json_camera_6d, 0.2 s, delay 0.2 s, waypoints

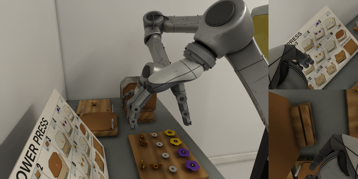R -43 53 827, -77 9 64, 26 95 18, 3, tips 16 37 134, 17 65 136, 7 47 79, -11 43 71. L 61 69 401, -1 94 33, 100 0 5, 104, tips 9 10 133, 25 -112 135, 6 -113 135, -11 -113 131. Base. Camera 454, 2 -94 -33
{"right": {"position": [-0.043, 0.053, 0.827], "rotation": [0.588, -0.308, 0.748, 0.263, 0.947, 0.183], "gripper": 0.003, "thumb": [0.016, 0.037, 0.134], "index": [0.017, 0.065, 0.136], "middle": [0.007, 0.047, 0.079], "ring": [-0.011, 0.043, 0.071]}, "left": {"position": [0.061, 0.069, 0.401], "rotation": [-0.046, -0.333, 0.942, 0.999, -0.005, 0.047], "gripper": 0.104, "thumb": [0.009, 0.010, 0.133], "index": [0.025, -0.112, 0.135], "middle": [0.006, -0.113, 0.135], "ring": [-0.011, -0.113, 0.131]}, "base": [0.000, 0.000, 0.000]}

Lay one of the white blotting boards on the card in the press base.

{"right": {"position": [-0.039, 0.013, 0.826], "rotation": [0.725, -0.290, 0.625, 0.399, 0.916, -0.037], "gripper": 0.002, "thumb": [0.017, 0.037, 0.134], "index": [0.017, 0.064, 0.135], "middle": [0.007, 0.047, 0.080], "ring": [-0.011, 0.044, 0.070]}, "left": {"position": [0.061, 0.068, 0.401], "rotation": [-0.046, -0.332, 0.942, 0.999, -0.003, 0.047], "gripper": 0.104, "thumb": [0.009, 0.010, 0.133], "index": [0.025, -0.112, 0.135], "middle": [0.006, -0.113, 0.135], "ring": [-0.011, -0.113, 0.131]}, "base": [0.000, 0.000, 0.000]}
